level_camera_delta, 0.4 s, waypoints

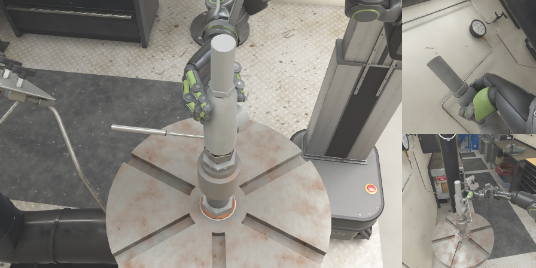R 25 487 397, 44 11 -89, -90 0 -45, 41, tips 16 25 113, 24 82 113, 6 82 114, -12 85 111, -28 82 97. Camera 868, -2 83 56, 100 2 0

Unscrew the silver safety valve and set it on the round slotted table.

R499499501500449500485t506540481i500489500m500486498r500494500l501499501
